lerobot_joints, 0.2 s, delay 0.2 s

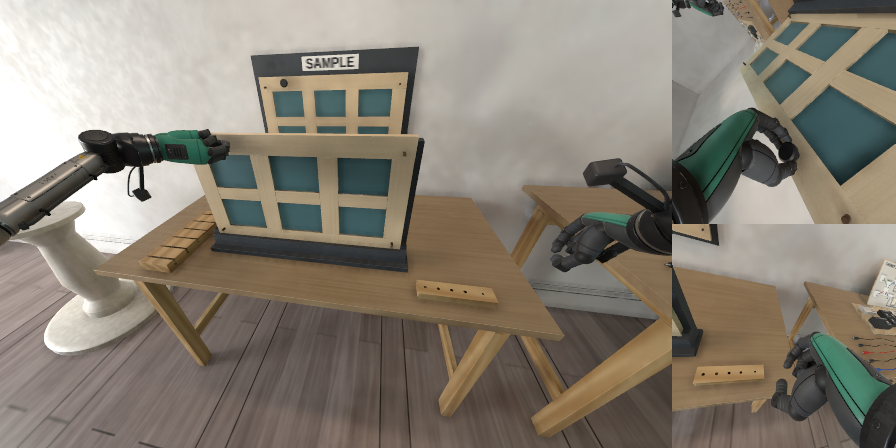R joints 37 61 -9 120 49 -87 64, 532 -311 983, 17 27 -95, 88 -47 2, 8, tips 18 30 106, 18 63 108, 7 43 74, -10 40 66, -21 39 60. L joints 84 64 -57 61 -37 48 17, 715 437 1122, 100 -1 -2, 1 99 17, 23, tips 15 -27 124, 23 -66 126, 5 -64 125, -10 -41 57, -21 -40 52. Torso joints 205. Base. Head 10 24. Camera 167 16 1272, 82 16 -56, 17 -98 -3
{"right_j1.pos": 37.1, "right_j2.pos": 60.8, "right_j3.pos": -9.4, "right_j4.pos": 120.5, "right_j5.pos": 49.4, "right_j6.pos": -86.8, "right_j7.pos": 64.1, "right_grip.pos": 9, "right_thumb_x.pos": 17.7, "right_thumb_y.pos": 30.0, "right_thumb_z.pos": 106.3, "right_index_x.pos": 17.9, "right_index_y.pos": 63.4, "right_index_z.pos": 107.7, "right_middle_x.pos": 6.7, "right_middle_y.pos": 43.0, "right_middle_z.pos": 74.0, "right_ring_x.pos": -10.0, "right_ring_y.pos": 40.0, "right_ring_z.pos": 66.0, "right_little_x.pos": -21.2, "right_little_y.pos": 38.9, "right_little_z.pos": 59.6, "left_j1.pos": 83.8, "left_j2.pos": 64.2, "left_j3.pos": -56.7, "left_j4.pos": 61.2, "left_j5.pos": -37.4, "left_j6.pos": 48.0, "left_j7.pos": 17.3, "left_grip.pos": 24, "left_thumb_x.pos": 14.7, "left_thumb_y.pos": -26.5, "left_thumb_z.pos": 124.4, "left_index_x.pos": 23.1, "left_index_y.pos": -65.8, "left_index_z.pos": 125.6, "left_middle_x.pos": 5.2, "left_middle_y.pos": -63.8, "left_middle_z.pos": 124.6, "left_ring_x.pos": -9.8, "left_ring_y.pos": -41.2, "left_ring_z.pos": 57.2, "left_little_x.pos": -21.4, "left_little_y.pos": -40.3, "left_little_z.pos": 51.7, "t1.pos": 205.0, "forward.pos": 0.0, "left.pos": 0.0, "turn_left.pos": 0.0, "pan.pos": 10.0, "tilt.pos": 24.1}

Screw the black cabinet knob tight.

{"right_j1.pos": 37.5, "right_j2.pos": 60.7, "right_j3.pos": -9.6, "right_j4.pos": 120.4, "right_j5.pos": 49.3, "right_j6.pos": -86.9, "right_j7.pos": 64.0, "right_grip.pos": 9, "right_thumb_x.pos": 17.7, "right_thumb_y.pos": 29.8, "right_thumb_z.pos": 106.1, "right_index_x.pos": 17.9, "right_index_y.pos": 63.4, "right_index_z.pos": 107.6, "right_middle_x.pos": 6.7, "right_middle_y.pos": 43.2, "right_middle_z.pos": 73.6, "right_ring_x.pos": -10.1, "right_ring_y.pos": 39.9, "right_ring_z.pos": 66.0, "right_little_x.pos": -20.8, "right_little_y.pos": 39.0, "right_little_z.pos": 59.6, "left_j1.pos": 99.5, "left_j2.pos": 65.0, "left_j3.pos": -71.4, "left_j4.pos": 71.3, "left_j5.pos": -80.4, "left_j6.pos": 51.6, "left_j7.pos": 18.9, "left_grip.pos": 9, "left_thumb_x.pos": 19.4, "left_thumb_y.pos": -60.4, "left_thumb_z.pos": 111.3, "left_index_x.pos": 20.9, "left_index_y.pos": -47.8, "left_index_z.pos": 119.6, "left_middle_x.pos": 5.3, "left_middle_y.pos": -50.7, "left_middle_z.pos": 118.7, "left_ring_x.pos": -9.8, "left_ring_y.pos": -42.2, "left_ring_z.pos": 56.2, "left_little_x.pos": -21.1, "left_little_y.pos": -40.5, "left_little_z.pos": 51.5, "t1.pos": 204.8, "forward.pos": 0.0, "left.pos": 0.1, "turn_left.pos": 0.0, "pan.pos": 9.8, "tilt.pos": 24.1}
